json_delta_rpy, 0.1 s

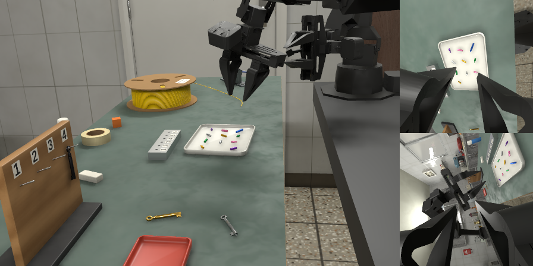R 267 -140 154, 54 84 -1, 0 -1 -100, 30. L 371 -20 99, 25 -3 -97, -84 50 -24, 34. Camera 291 817 311, 18 -93 -33, -98 -17 -6

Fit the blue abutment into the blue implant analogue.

{"right": {"grip": 0.45}, "left": {"position": {"x": -0.2, "y": 0.4, "z": 1.5}}}
